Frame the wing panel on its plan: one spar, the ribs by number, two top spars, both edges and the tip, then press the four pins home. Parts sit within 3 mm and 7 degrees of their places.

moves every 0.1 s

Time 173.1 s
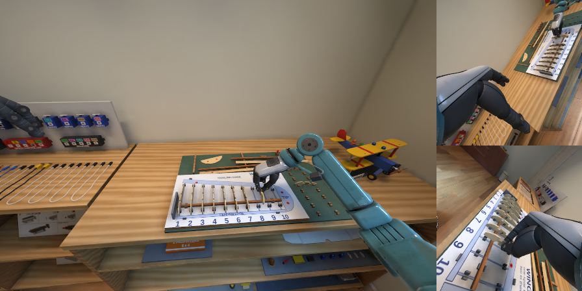C531 R537606343492600501400492506000t515539624i517552625m507545563e598593290 L407532298500600500464500407096t515512623i521394624m504394625e374538236 E481532

R488510499500491501500
R497511500
R500507500
hold
hold
hold
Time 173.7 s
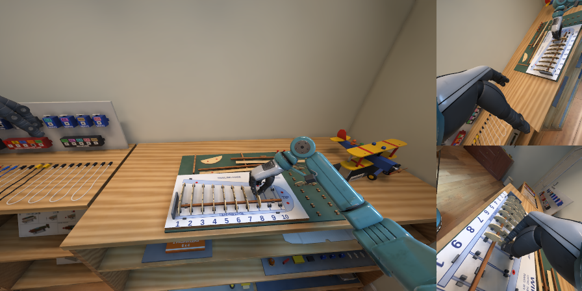C531 R535609343491600501400491501000t515539624i517552625m507545563e595594291 L407532298500600500464500407096t515512623i521394624m504394625e374538236 E481532

hold
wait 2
R500503500501501497500
R499505500501501495500
R499505500501501496500
R499503500
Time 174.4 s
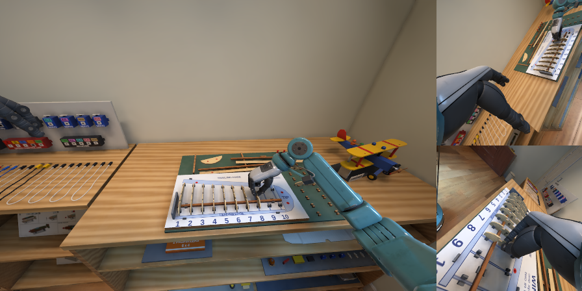C531 R535611343496600502400496502000t515539624i517552625m507545563e595594291 L407532298500600500464500407096t515512623i521394624m504394625e374538236 E481532

R500502499
R500502498
hold
R500501499
R500502500
